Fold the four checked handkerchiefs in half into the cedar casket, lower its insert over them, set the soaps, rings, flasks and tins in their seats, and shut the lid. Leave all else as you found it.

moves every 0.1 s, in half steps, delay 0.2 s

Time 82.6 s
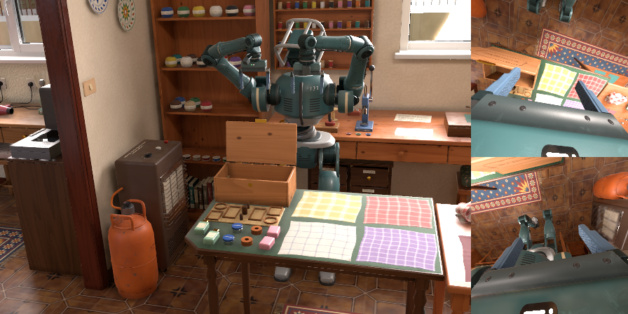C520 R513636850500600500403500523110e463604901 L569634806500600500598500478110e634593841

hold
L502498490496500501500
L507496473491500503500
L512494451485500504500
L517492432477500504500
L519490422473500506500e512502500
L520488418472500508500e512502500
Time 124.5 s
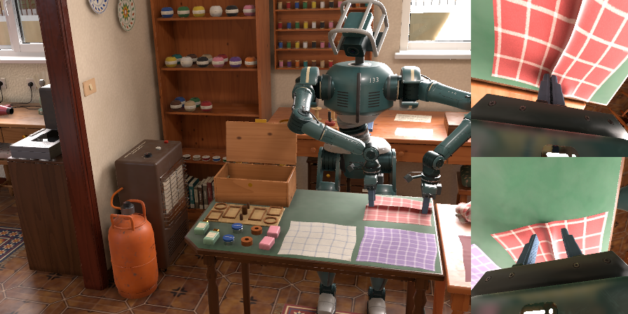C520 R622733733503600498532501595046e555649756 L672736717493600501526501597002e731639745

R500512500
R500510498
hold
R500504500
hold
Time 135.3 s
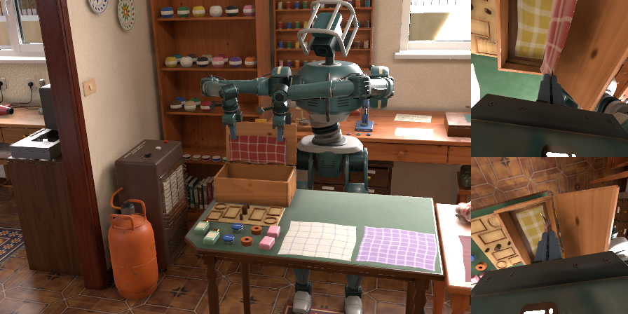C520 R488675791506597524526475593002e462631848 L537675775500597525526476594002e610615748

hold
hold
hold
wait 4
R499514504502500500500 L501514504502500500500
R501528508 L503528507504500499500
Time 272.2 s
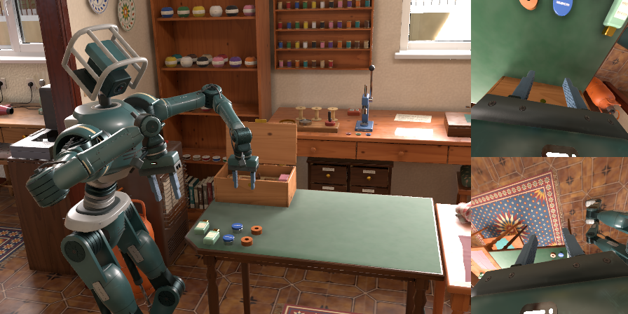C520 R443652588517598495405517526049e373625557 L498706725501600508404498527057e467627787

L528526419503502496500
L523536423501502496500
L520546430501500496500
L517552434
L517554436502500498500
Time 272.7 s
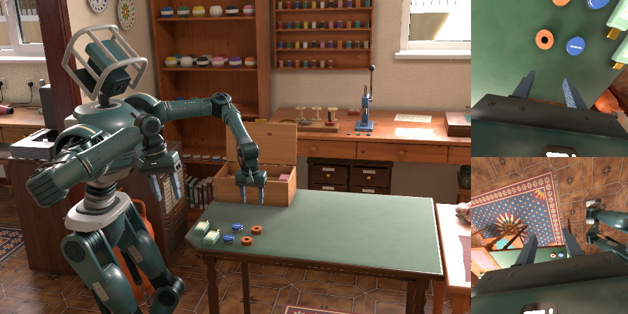C520 R443652588517598495405517526049e373625557 L505714705503599511404500527057e477631766

L510552455
L504548478
L501530496
L500510500
hold
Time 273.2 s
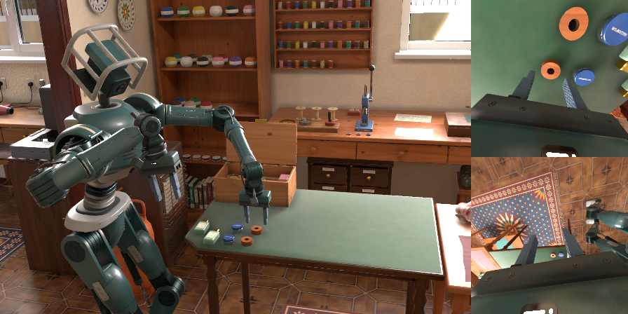C520 R443652588517598495405517526049e373625557 L508728693504599512404500527057e479641749

L500500500
L500502500
L500514502
L498528502
L498536502
L498534500
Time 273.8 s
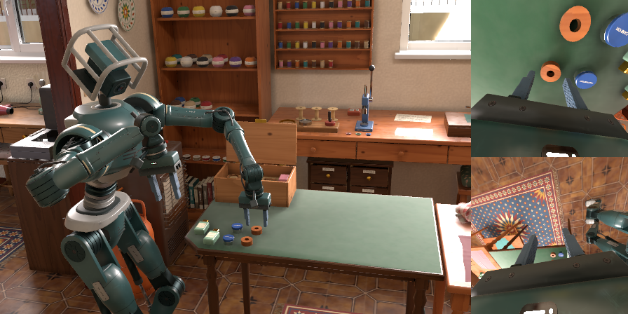C520 R443652589517598495405517526049e373625557 L508730693504599512404501527057e479642749

L500520500
hold
L500500500
hold
L500500500500500500496
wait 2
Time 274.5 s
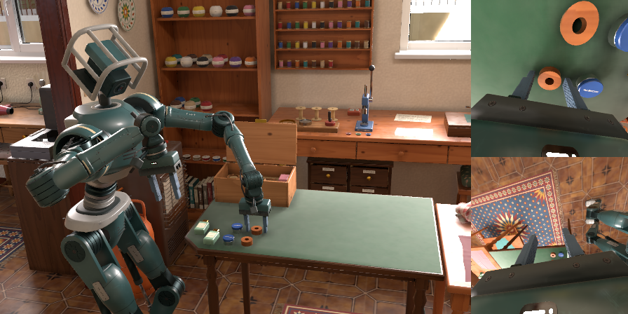C520 R443652589517598495405517526049e373625557 L507736693504599512404501527057e479646747

L500500500500500500496
hold
L500500500500500500496
hold
L500500500500500500496
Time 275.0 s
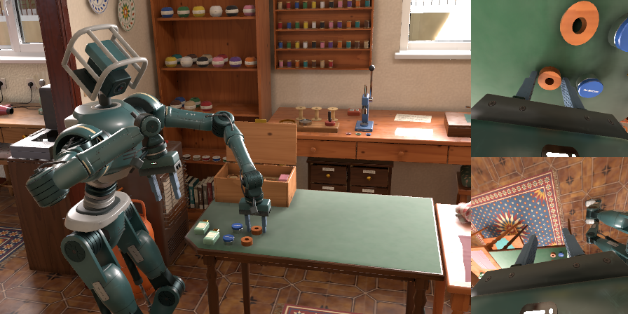C520 R443652589517598495405517526049e373625557 L507736693504599512404501527045e479646747

hold
L500500500500500500496
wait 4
L499478504
L501454508
L502432514e504454527
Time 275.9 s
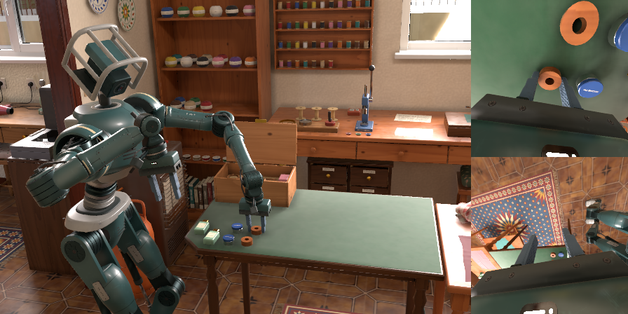C520 R443652589517598495405517526049e373625557 L507735693504599512404501527041e479646747

L500424522e500448536
L497430544
L491444565
L487456577
L489454579
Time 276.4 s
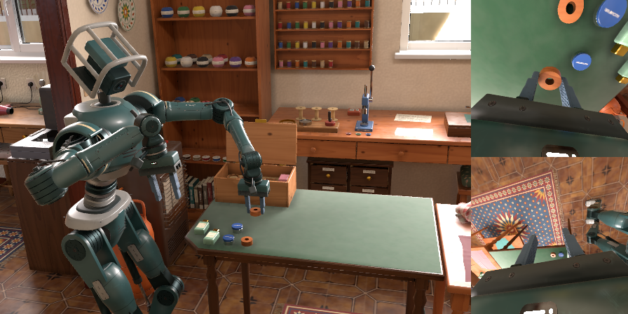C520 R443652588517598495405517526049e373624557 L507718701505599512404501527041e479635757

L489454577502502502500
L489452577
L491456578
L493462580
L500476585
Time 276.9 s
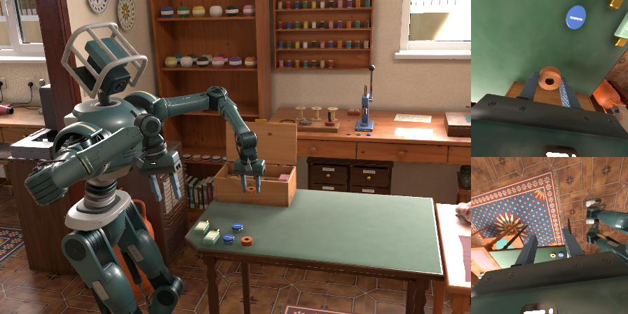C520 R443652588517598495405517526049e373624557 L504706722504599512404500528041e472627778

L508490588
L509500589
L509500591
L509498591
L511498589
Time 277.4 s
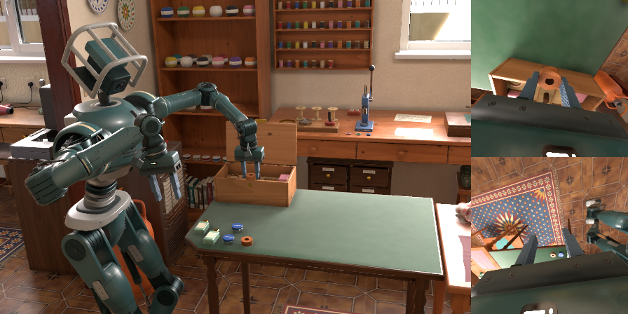C520 R443652589517598495405517526049e373624557 L505701745503599512404500528041e461626795

L516504588
L520510588
L520514588
L520516588
L520520585
